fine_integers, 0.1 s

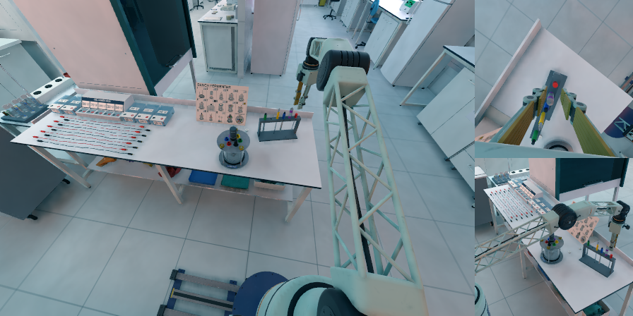R 1132 -1 273, 0 0 -100, -88 -48 0, 40. Base. Camera 55 224 945, 62 11 -78, 18 -98 0
113232,-116,27328,-27026,15944,7,3956,0,0,0

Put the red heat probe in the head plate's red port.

113225,-68,26469,-27026,15928,-29,3955,3,7,1
